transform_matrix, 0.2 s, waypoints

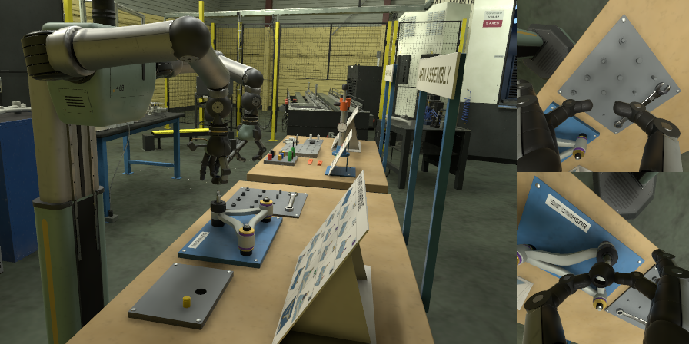R 381 80 154, 0 0 -100, -71 71 0, 28, tips 0 -25 129, 23 78 145, 0 21 129, -23 89 140. L 371 414 148, -1 0 -100, 72 70 -1, 27, tips 0 23 129, 23 -101 131, 0 -21 130, -23 -102 129. Base. Camera 857 -1073 499, -28 93 -24, 96 29 3
right matrix: -0.707 -0.707 -0.002 0.381 -0.707 0.707 -0.004 0.080 0.004 -0.001 -1.000 0.154; gripper: 0.028; thumb: 0.000 -0.025 0.129; index: 0.023 0.078 0.145; middle: 0.000 0.021 0.129; ring: -0.023 0.089 0.140
left matrix: -0.697 0.717 -0.011 0.371 0.717 0.697 0.003 0.414 0.010 -0.006 -1.000 0.148; gripper: 0.027; thumb: 0.000 0.023 0.129; index: 0.023 -0.101 0.131; middle: 0.000 -0.021 0.130; ring: -0.023 -0.102 0.129
base: 0.000 0.000 0.000

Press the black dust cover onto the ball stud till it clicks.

right matrix: -0.706 -0.708 -0.003 0.378 -0.708 0.706 0.001 0.089 0.001 0.003 -1.000 0.147; gripper: 0.013; thumb: 0.000 -0.016 0.125; middle: 0.000 0.010 0.125; ring: -0.023 0.088 0.140
left matrix: -0.697 0.717 -0.012 0.372 0.717 0.697 0.003 0.414 0.011 -0.006 -1.000 0.149; index: 0.023 -0.103 0.129; ring: -0.023 -0.102 0.130
